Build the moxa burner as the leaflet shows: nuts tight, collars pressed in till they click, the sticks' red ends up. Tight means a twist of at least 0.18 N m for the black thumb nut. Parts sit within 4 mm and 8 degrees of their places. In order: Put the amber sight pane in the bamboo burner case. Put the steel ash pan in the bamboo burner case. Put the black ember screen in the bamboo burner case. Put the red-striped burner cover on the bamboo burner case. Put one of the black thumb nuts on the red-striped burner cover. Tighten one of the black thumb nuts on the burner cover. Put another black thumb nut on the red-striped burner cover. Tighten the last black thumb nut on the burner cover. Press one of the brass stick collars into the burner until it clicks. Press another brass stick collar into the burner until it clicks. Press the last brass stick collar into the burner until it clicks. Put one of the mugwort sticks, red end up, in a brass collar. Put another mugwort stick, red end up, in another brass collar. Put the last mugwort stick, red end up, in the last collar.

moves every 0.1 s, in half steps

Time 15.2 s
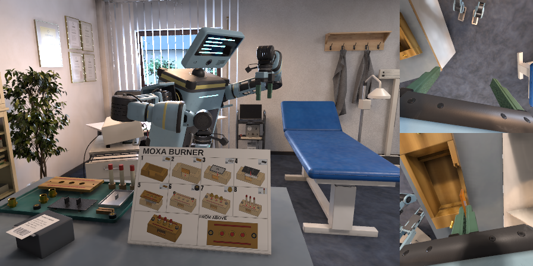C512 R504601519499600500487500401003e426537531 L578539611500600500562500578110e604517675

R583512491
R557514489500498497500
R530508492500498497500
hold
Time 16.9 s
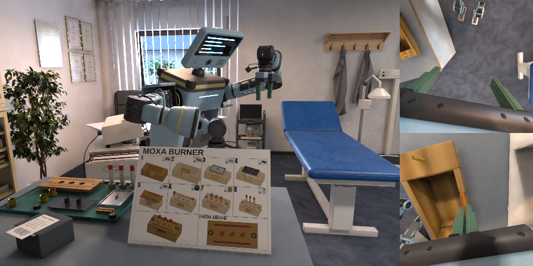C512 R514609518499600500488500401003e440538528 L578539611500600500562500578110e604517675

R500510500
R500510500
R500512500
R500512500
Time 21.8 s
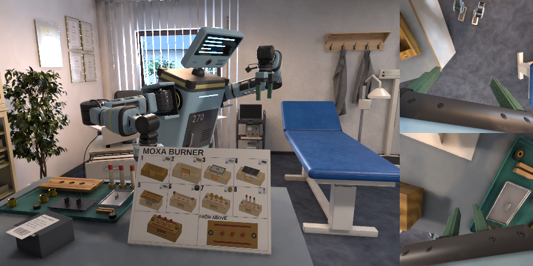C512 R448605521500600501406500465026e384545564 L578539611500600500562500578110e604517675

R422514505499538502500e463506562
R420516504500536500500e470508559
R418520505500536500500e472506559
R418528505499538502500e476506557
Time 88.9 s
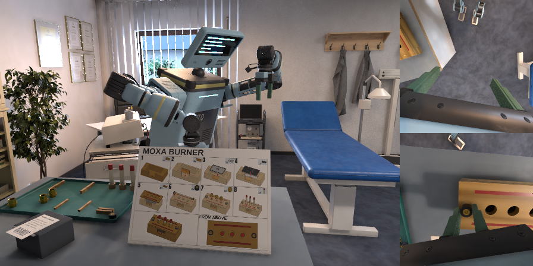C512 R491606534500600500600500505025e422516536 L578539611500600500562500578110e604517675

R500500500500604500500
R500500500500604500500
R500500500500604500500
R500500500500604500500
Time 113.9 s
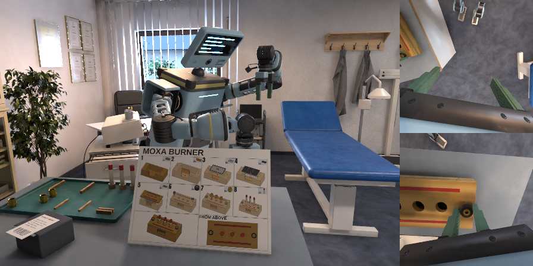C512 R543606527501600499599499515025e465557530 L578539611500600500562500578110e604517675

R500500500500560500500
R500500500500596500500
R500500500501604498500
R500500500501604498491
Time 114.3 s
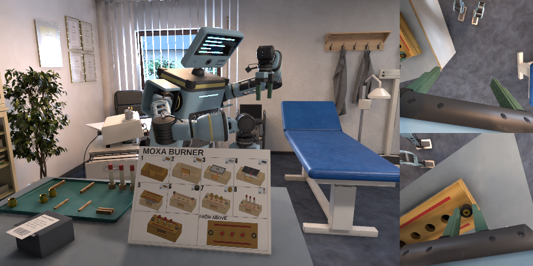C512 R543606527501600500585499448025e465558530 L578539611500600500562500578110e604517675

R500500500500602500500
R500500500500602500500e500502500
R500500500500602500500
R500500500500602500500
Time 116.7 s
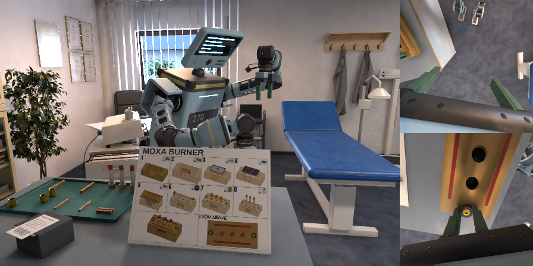C512 R543606527500600500467500594027e468570534 L578539611500600500562500578110e604517675

R500500500500414500508
R500498500500398500500
R500500500500398500500
R498500499500398500500
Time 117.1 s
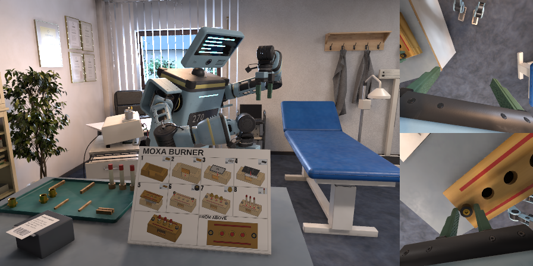C512 R543606527500600500411500546033e467567533 L578539611500600500562500578110e604517675

R498500499500398500500
R500500500498396499500
R502500501500398500500
R500500500500398500500
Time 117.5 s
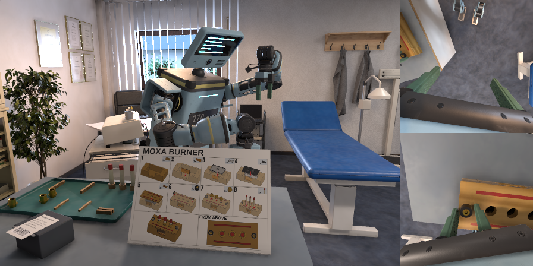C512 R543606527500600500405500470033e466565532 L578539611500600500562500578110e604517675

R501498498500398500500
R500500500500398500500
R500500500500396500500
R500500500500396500500
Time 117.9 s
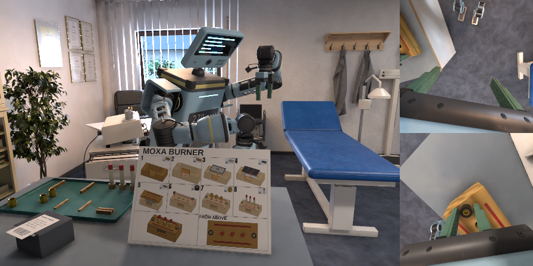C512 R543606527501600499454500411033e466562531 L578539611500600500562500578110e604517675

R500500500500398500500
R500500500500398500500
R500500500500398500500
R500500500500398500500
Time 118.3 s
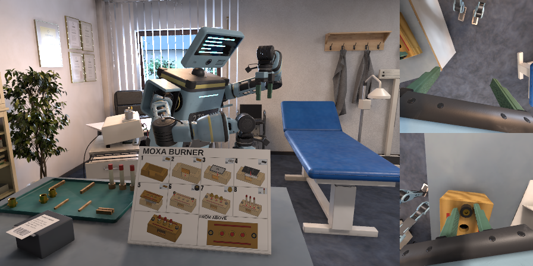C512 R543606527501600500529499404033e466560531 L578539611500600500562500578110e604517675

R500500500500398500500
R500500500500398500500
R500500500500398500500
R500500500500398500500
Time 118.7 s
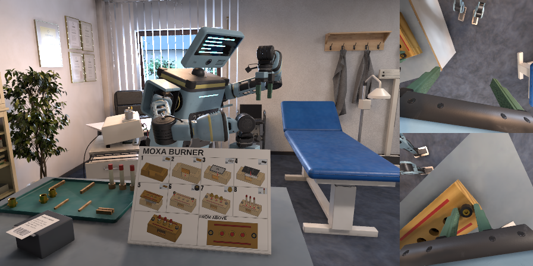C512 R543606527501600500588499452033e465558530 L578539611500600500562500578110e604517675

R500500500500396500500
R500498500499398502500
R500500500499412502485
R500500500502484501500
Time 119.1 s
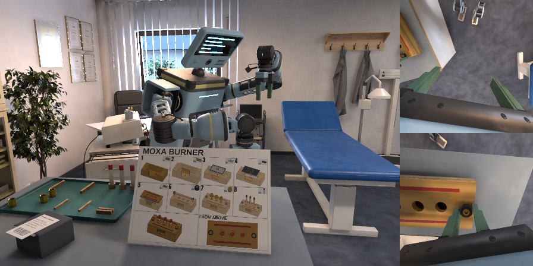C512 R543606527501600499599500515025e465557530 L578539611500600500562500578110e604517675

R500500500502560501500
R500500500500596500500
R500500500500604500500e497500500
R500500500500602500492
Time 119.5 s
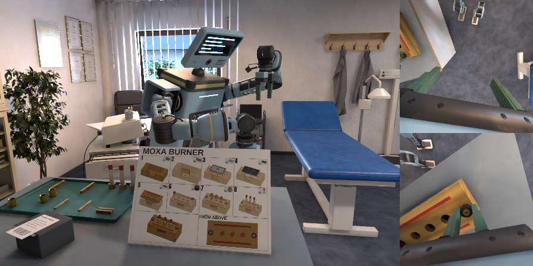C512 R543606527500600500585500448024e466558530 L578539611500600500562500578110e604517675

R500500500500602500500
R500500500500604500500
R500500500498604499500
R500500500500602500500
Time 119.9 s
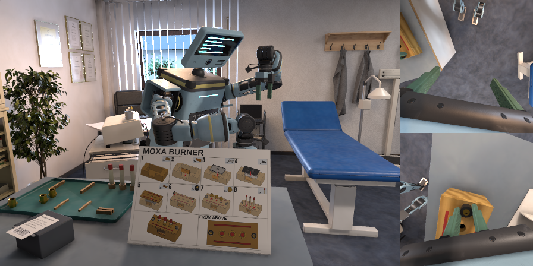C512 R543606527500600500524500403024e466559530 L578539611500600500562500578110e604517675

R500500500500602500500
R500500500500602500500
R500500500500602500500
R500500500500602500500
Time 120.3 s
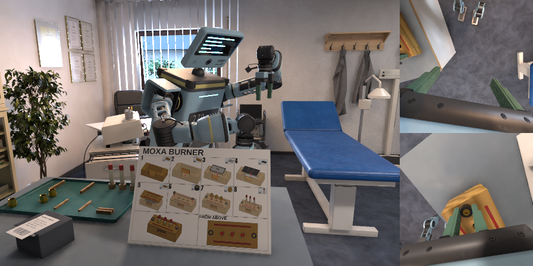C512 R543606527501600500449500414024e466561531 L578539611500600500562500578110e604517675

R500500500500602500500
R500500500500602500500
R500500500500602500500
R500500500500602500500
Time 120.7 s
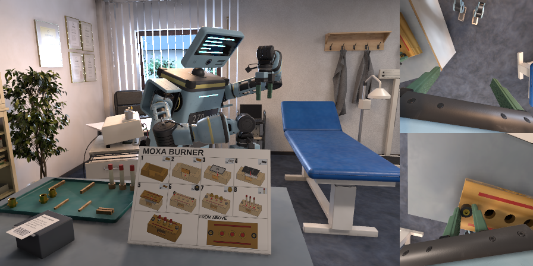C512 R543606527501600500403501474024e466564532 L578539611500600500562500578110e604517675

R500500500500604500500
R500500500500604500500
R500500500500602500500
R500500500500602500500
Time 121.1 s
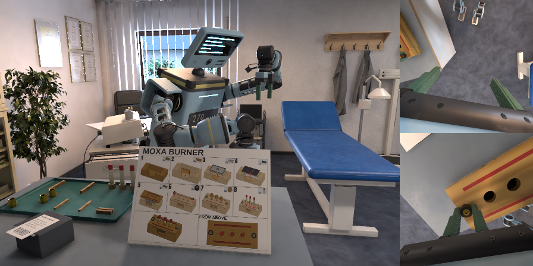C512 R543606527501600500413501550024e467566533 L578539611500600500562500578110e604517675

R500500500500602500500
R500500500500602500500
R500500500500588500510
R500500500500516500508
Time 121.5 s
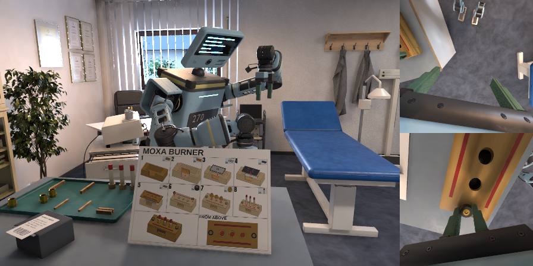C512 R543606527501600500461500592031e467569534 L578539611500600500562500578110e604517675

R500500500500440500500
R500500500500404500500
R498500499500398500500
R498498499500398500500
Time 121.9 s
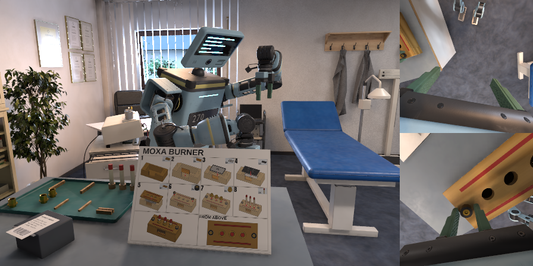C512 R543606527500600500411500546032e467567533 L578539611500600500562500578110e604517675

R500500500500398500500
R502500501500396500500
R500500500500398500500
R500500500500398500500
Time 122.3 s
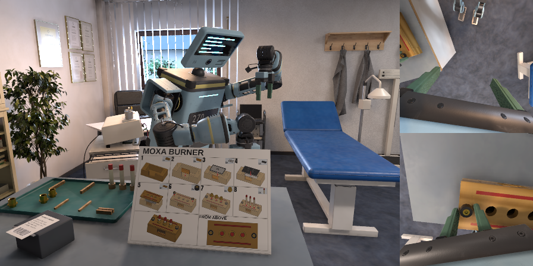C512 R543606527500600500405500470032e466564532 L578539611500600500562500578110e604517675

R500500500500398500500
R500500500500398500500
R500500500500398500500
R500498500500398500500
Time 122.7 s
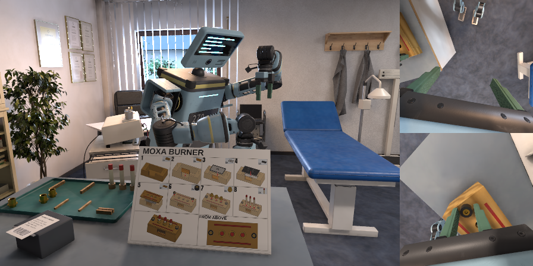C512 R543606527500600500453500412032e466562531 L578539611500600500562500578110e604517675

R500500500500396500500
R500500500500396500500
R500500500500398500500
R500500500500398500500
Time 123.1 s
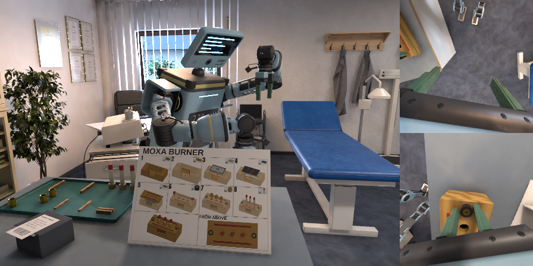C512 R543606527500600500529499404032e466560531 L578539611500600500562500578110e604517675

R500500500500398500500
R500500500500398500500
R500500500500398500500
R500500500502398501500
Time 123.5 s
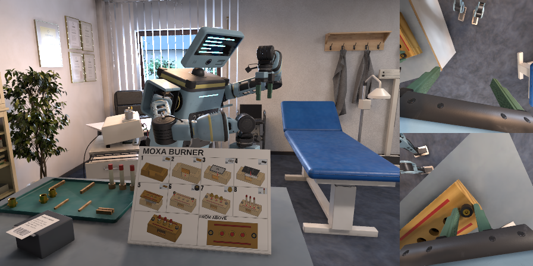C512 R543606527501600500588499452032e465558530 L578539611500600500562500578110e604517675

R500500500502398501500
R500500500500398500500
R500500500500404500500
R500498500500440500500
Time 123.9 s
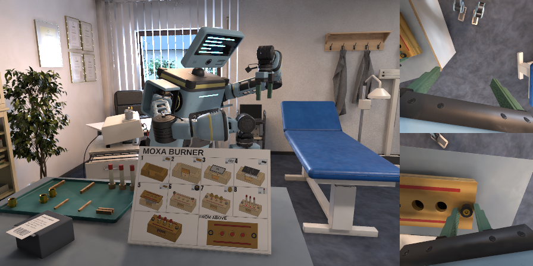C512 R543606527500600500598500522032e465557530 L578539611500600500562500578110e604517675

R500500500500480500500
hold
hold
R500500500500544500485
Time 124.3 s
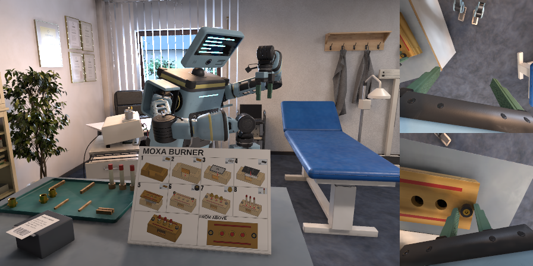C512 R543606527500600500598500521032e465557530 L578539611500600500562500578110e604517675

R500500500500586500500
R500500500500602500500
R500500500500602500500e500500500
R500500500500602500492
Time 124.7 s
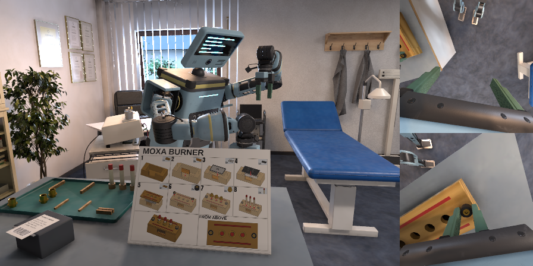C512 R543606527500600500585500448025e465558530 L578539611500600500562500578110e604517675

R500500500500604500500
R500500500500604500500
R500500500500602500500
R500500500500602500500
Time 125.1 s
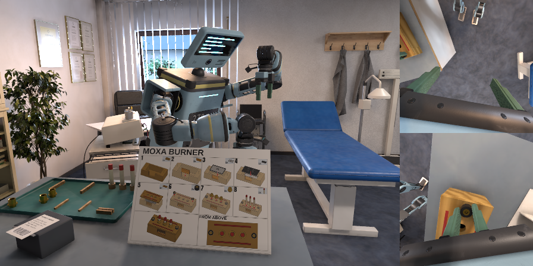C512 R543606527500600500524500403025e466559530 L578539611500600500562500578110e604517675

R500500500500602500500
R500500500500602500500
R500500500500602500500
R500500500500602500500
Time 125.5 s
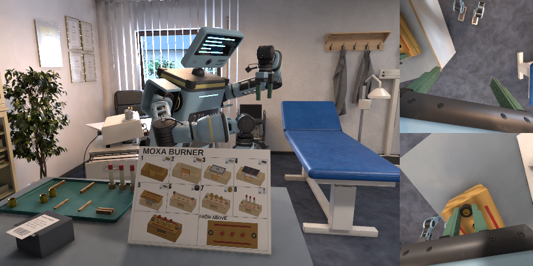C512 R543606527500600500449500414025e466561531 L578539611500600500562500578110e604517675

R500500500500602500500
R500500500500602500500
R500500500500604500500
R500500500500604500500
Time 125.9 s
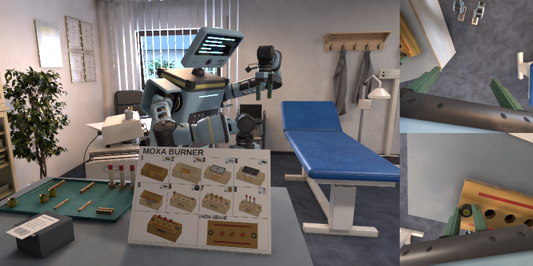C512 R543606527500600500403500475025e466564532 L578539611500600500562500578110e604517675

R500500500500602500500
R500500500500602500500
R500500500500602500500
R500500500500602500500
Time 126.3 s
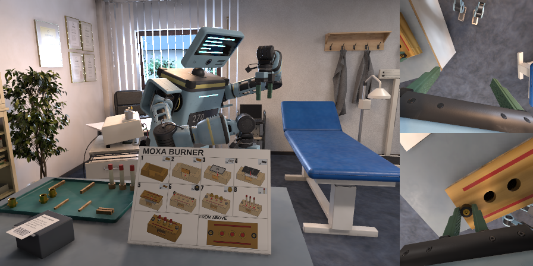C512 R543606527501600500413500550025e467566533 L578539611500600500562500578110e604517675

R500500500500604500500
R500500500500604500500
R500500500500588500510
R500500500500516500508
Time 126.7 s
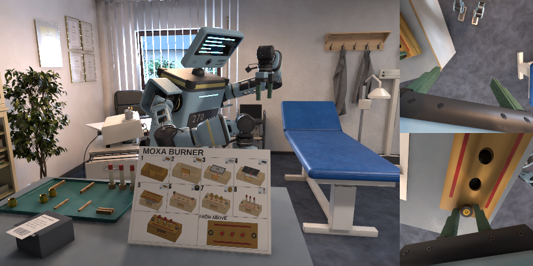C512 R543606527501600500461500592035e467569534 L578539611500600500562500578110e604517675

R500500500500440500500
R500500500500404500500
R500500500500396500500
R500500500500396500500
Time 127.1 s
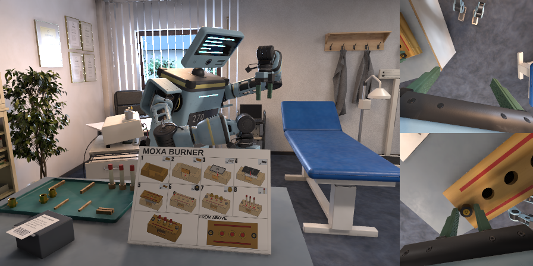C512 R543606527501600500411501545033e467567533 L578539611500600500562500578110e604517675

R500500500500398500500
R500500500500398500500
R500500500500398500500
R500500500500398500500
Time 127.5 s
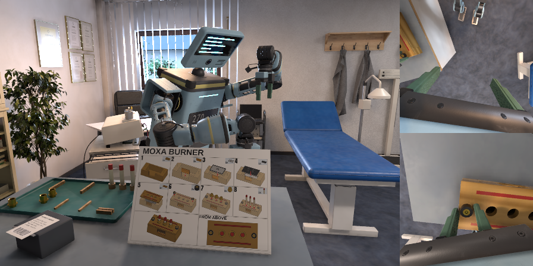C512 R543606527500600500405500470033e466564532 L578539611500600500562500578110e604517675

R498498499500398500500
R498498499500398500500
R500500500500396500500
R502500501500398500500
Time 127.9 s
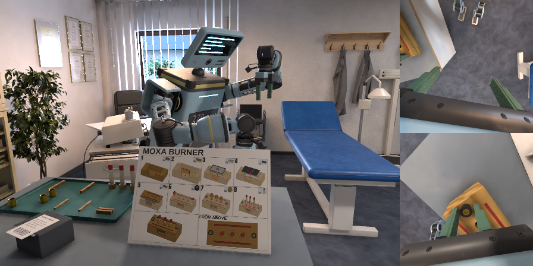C512 R543606527500600500454500411033e466562531 L578539611500600500562500578110e604517675

R500500500500398500500
R500500500500398500500
R500500500500398500500
R500500500501398498500
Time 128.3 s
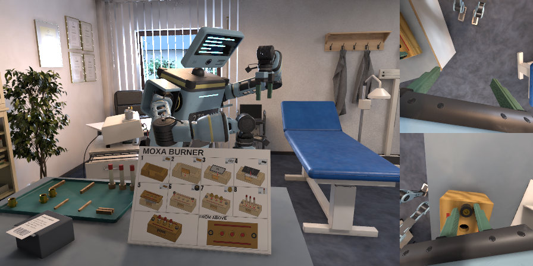C512 R543606527500600500529500404033e466560531 L578539611500600500562500578110e604517675

R500500500500396500500
R500500500500396500500
R500500500500398500500
R500500500500398500500
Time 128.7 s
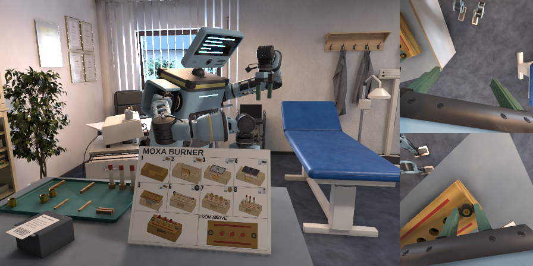C512 R543606527501600500588499452033e465558530 L578539611500600500562500578110e604517675

R500500500500398500500
R500500500500398500500
R500500500500412500485
R500500500500484500500
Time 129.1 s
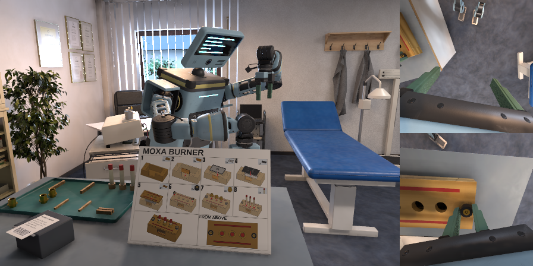C512 R543606527501600500599499515025e465557530 L578539611500600500562500578110e604517675

R500500500500560500500
R500500500500596500500e502500501
R500500500500602500500
R500500500500602500492
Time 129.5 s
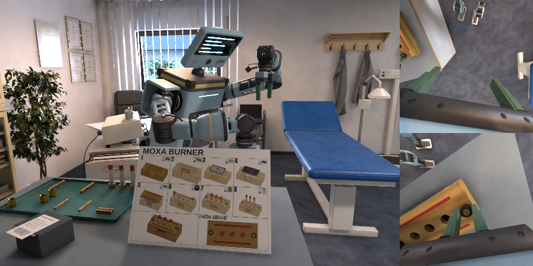C512 R543606527501600500585499448024e465557530 L578539611500600500562500578110e604517676

R500500500500604500500
R500500500500604500500
R500500500500602500500
R500500500500602500500
